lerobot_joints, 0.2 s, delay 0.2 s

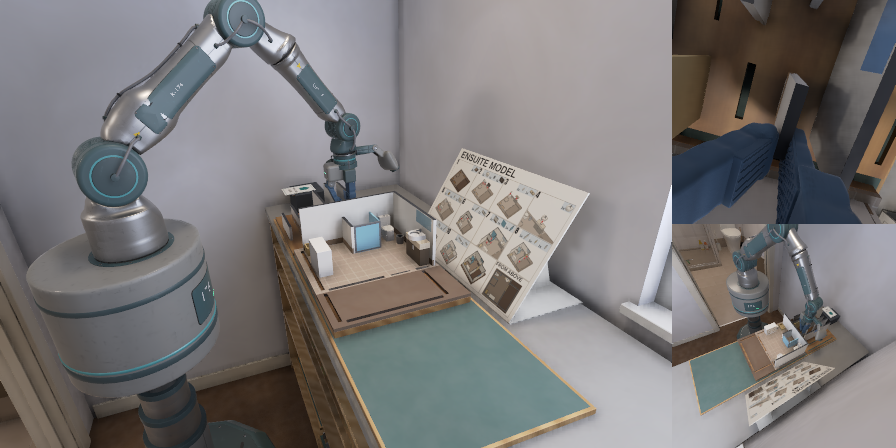R joints -30 45 96 0 39 108, 538 291 103, 0 0 -100, 98 21 0, 7. Torso joints 233. Base. Camera 432 -831 562, 5 91 -41, 99 -9 -7
{"j1.pos": -30.0, "j2.pos": 44.7, "j3.pos": 96.2, "j4.pos": -0.4, "j5.pos": 38.7, "j6.pos": 108.0, "grip.pos": 7, "t1.pos": 233.0, "forward.pos": 0.0, "left.pos": 0.0, "turn_left.pos": 0.0}

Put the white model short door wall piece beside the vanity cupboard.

{"j1.pos": -29.1, "j2.pos": 37.6, "j3.pos": 95.5, "j4.pos": -0.4, "j5.pos": 46.5, "j6.pos": 109.6, "grip.pos": 0, "t1.pos": 233.0, "forward.pos": 0.0, "left.pos": 0.0, "turn_left.pos": 0.0}
